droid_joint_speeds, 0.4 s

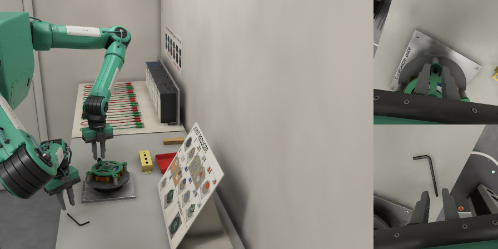R joints 54 47 -112 131 31 -71 151, 292 -158 63, 10 9 -99, -78 -61 -13, 22. L joints 84 29 -128 123 -120 60 -140, 364 120 107, -1 0 -100, 90 44 -1, 19. Torso joints 818. Base. Camera 609 -1414 843, 6 93 -37, 100 -6 1

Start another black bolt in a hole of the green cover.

[0.00, 0.00, 0.00, 0.00, 0.00, 0.00, 0.00, 0.80, 0.06, 0.05, 0.03, 0.05, 0.04, 0.02, 0.03, 0.82, 0.000, 0.000, 0.000, 0.000]
